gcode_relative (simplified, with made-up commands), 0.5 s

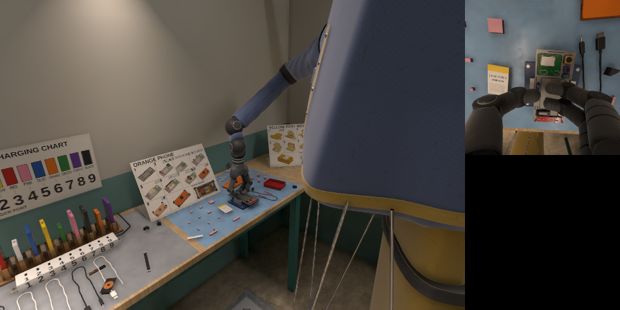R 498 -455 51, 0 0 -100, -48 -88 0, 5, tips 0 -15 159, 15 13 160, -15 13 160. Base. Camera 155 648 676, 30 -89 -33, -95 -30 -5

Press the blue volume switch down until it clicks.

G91 G1 X-0.6 Y-1.2 Z-20.0 A0.0 B0.0 C0.0 S4.9
